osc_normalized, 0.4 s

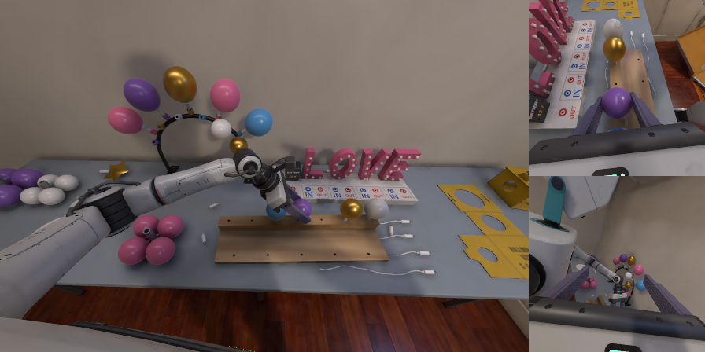R 241 -210 511, 40 92 -7, 90 -37 25, 128. L 488 -59 118, 8 -64 -76, -97 -23 9, 62. Base. Head 9 45. Camera 150 13 598, 70 11 -71, 16 -99 0

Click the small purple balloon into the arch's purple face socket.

[0.000, 0.000, 0.000, 0.000, 0.000, 0.000, -1.00, 0.004, 0.015, 0.264, 0.008, -0.007, -0.001, 0.13, 0.000, 0.000, 0.000, 0.000, 0.000]
